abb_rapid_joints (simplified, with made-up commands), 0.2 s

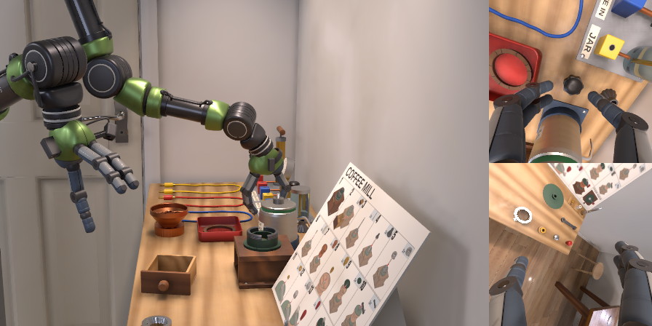R joints 24 -9 122 7 -113 9, 448 -369 255, 59 -25 -77, 64 -45 63, 126, tips 0 -75 146, 12 74 147, -12 74 147. L joints 5 12 67 -24 -44 -142, 586 298 66, 0 0 -100, 85 52 0, 52, tips 0 35 145, 12 -34 147, -12 -34 146. Torso joints 808. Base. Camera 863 -1295 551, -20 95 -22, 98 21 1
T_ROB_R: MoveAbsJ [23.8,-9.5,122.3,6.5,-112.7,8.9], v10, fine, tool0;
T_ROB_R: g_MoveTo 126.1;
T_ROB_R: Set_thumb [0.0,-74.9,145.6];
T_ROB_R: Set_index [11.5,73.7,146.7];
T_ROB_R: Set_middle [-11.5,73.7,146.7];
T_ROB_L: MoveAbsJ [5.3,12.3,66.8,-23.8,-44.4,-142.0], v10, fine, tool0;
T_ROB_L: g_MoveTo 52.0;
T_ROB_L: Set_thumb [0.0,35.1,145.1];
T_ROB_L: Set_index [11.5,-33.8,146.6];
T_ROB_L: Set_middle [-11.5,-34.1,146.5];
Set_torso [807.8];
Set_base [0.0,0.0,0.0];

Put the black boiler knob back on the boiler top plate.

T_ROB_L: MoveAbsJ [5.1,15.8,56.7,-27.0,-38.5,-137.6], v300, fine, tool0;
T_ROB_L: g_MoveTo 52.1;
T_ROB_L: Set_thumb [0.0,35.3,145.0];
T_ROB_L: Set_index [11.5,-34.6,146.5];
T_ROB_L: Set_middle [-11.5,-34.2,146.4];
